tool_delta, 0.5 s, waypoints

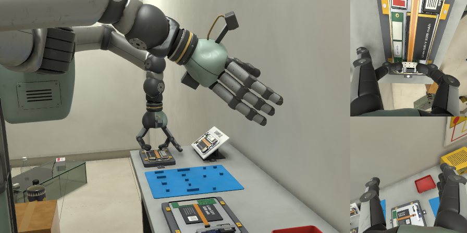R 149 109 767, 85 50 15, -2 33 -95, 126, tips 0 -75 145, 23 74 147, 0 74 147, -23 74 147. L -88 425 1501, -3 100 0, -98 -2 -18, 25, tips 0 24 129, 23 -89 140, 0 -19 130, -23 -90 139. Base. Camera 1298, -1 20 98, 100 4 0

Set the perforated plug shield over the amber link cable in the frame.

R500500500 L500500500500500500501t500501500i500499500m500499500r500499500 B500500500
